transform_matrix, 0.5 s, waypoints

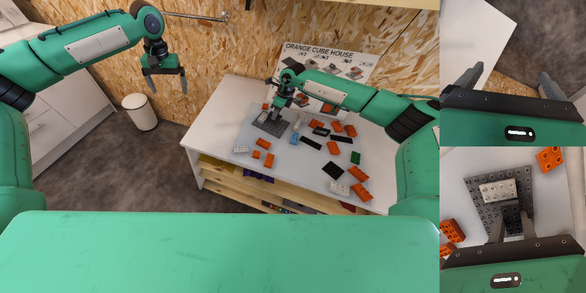R 675 -270 59, 0 0 -100, 81 -59 0, 30. L 620 199 235, 0 0 -100, 0 100 0, 110. Base. Camera 128 1 574, 57 1 -82, 1 -100 0
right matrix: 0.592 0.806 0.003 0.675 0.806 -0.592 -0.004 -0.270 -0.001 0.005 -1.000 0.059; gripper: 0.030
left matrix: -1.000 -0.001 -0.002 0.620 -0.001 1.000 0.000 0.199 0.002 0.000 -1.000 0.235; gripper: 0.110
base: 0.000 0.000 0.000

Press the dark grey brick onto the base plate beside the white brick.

right matrix: 0.592 0.806 0.003 0.676 0.806 -0.592 -0.004 -0.268 -0.002 0.005 -1.000 0.038; gripper: 0.000
